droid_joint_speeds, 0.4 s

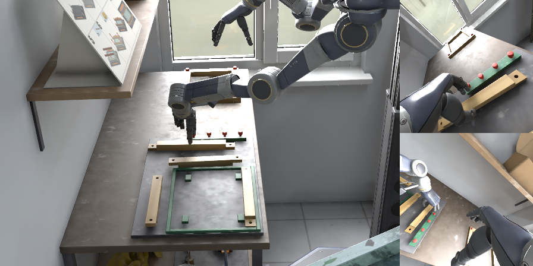R joints 64 54 -68 126 42 -98 37, 433 -233 338, 0 0 -100, 100 0 0, 96, tips 15 -12 123, 21 106 124, 4 106 125, -13 107 122, -28 104 102. L joints -17 55 -9 15 48 -60 -84, 571 -69 61, -1 0 -100, -8 100 0, 43, tips 15 -18 124, 24 -76 125, 6 -76 125, -10 -40 66, -22 -39 60. Torso joints 725. Base. Camera 285 1625 1049, 13 -86 -50, -99 -12 -5

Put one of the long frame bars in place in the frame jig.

[0.00, 0.00, 0.00, -0.01, 0.00, 0.01, -0.01, 0.00, 0.000, 0.000, 0.000, 0.000, 0.000, 0.000, 0.000, 0.000, 0.000, 0.000, 0.000, 0.000, 0.000, 0.000, 0.000, -0.02, 0.06, 0.01, -0.14, 0.02, 0.05, -0.07, 0.55, 0.000, 0.000, 0.000, 0.000, 0.000, 0.000, 0.000, 0.000, 0.000, 0.000, 0.000, 0.000, 0.000, 0.000, 0.000, 0.000, 0.000, 0.000, 0.000]
